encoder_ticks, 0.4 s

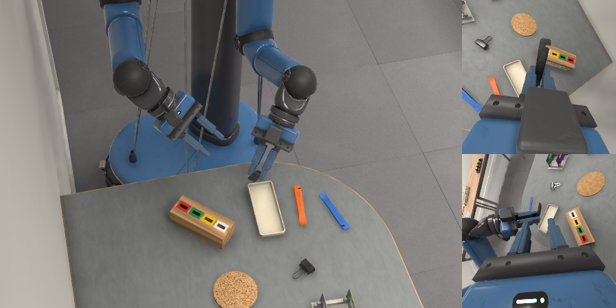R joints -41 55 53 43 -83 156, 514 362 260, -20 73 -66, 88 -16 -44, 36. L joints 49 -2 124 34 -88 -30, 450 450 146, 73 -1 -69, 10 -99 13, 16. Torso joints 710. Camera 1390 880 1549, -54 -29 -79, -51 86 4
1582,2674,2646,2540,1100,3825,36,2603,2030,3459,2433,1042,1707,16,710

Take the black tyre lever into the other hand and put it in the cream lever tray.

1582,2676,2643,2540,1101,3824,36,2551,2080,3421,2286,952,1848,0,710
